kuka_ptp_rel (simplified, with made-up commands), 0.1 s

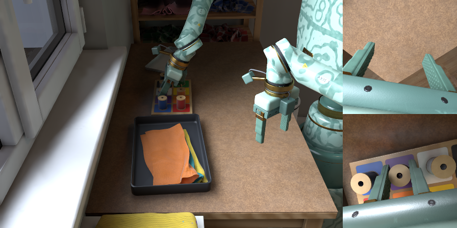R joints 80 20 -119 71 -143 56 -104, 583 -172 44, 45 -10 -89, -22 -98 0, 29. L joints 29 46 -42 120 98 -129 31, 359 243 127, -1 1 -100, -92 -40 0, 80. Torso joints 394. Base. Camera 761 990 715, -15 -83 -54, -98 20 -3

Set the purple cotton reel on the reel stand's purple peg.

R: GRIP(41.4)
